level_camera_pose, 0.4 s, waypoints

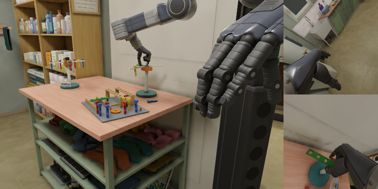R 16 207 1422, -2 100 7, 88 -1 47, 18, tips 16 24 124, 15 70 126, 7 44 68, -10 42 60, -22 40 54. L 134 86 268, 0 100 0, 96 0 27, 96, tips 15 12 123, 21 -106 124, 4 -106 125, -13 -107 122, -28 -104 102. Base. Camera 1215, 0 28 96, 100 0 0
R504552605498600507588499547018t500500500i500500500m500500500r500500500l500500500 L534521317500600500596500527096t500500500i500500500m500500500r500500500l500500500 B500500500

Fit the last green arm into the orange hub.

R504549605498600506589499547018t499500500m500500506r500500503l500500504
